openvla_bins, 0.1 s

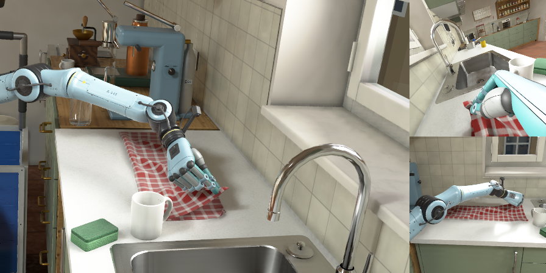R 23 136 1512, 68 72 10, -19 31 -93, 0, tips 19 48 150, 20 63 150, 8 54 75, -12 51 67, -26 50 60. Camera 711, 11 -93 -34

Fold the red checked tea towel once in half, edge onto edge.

130 132 127 128 128 128 0 128 128 128 128 128 128 128 128 128 128 128 128 128 128 128
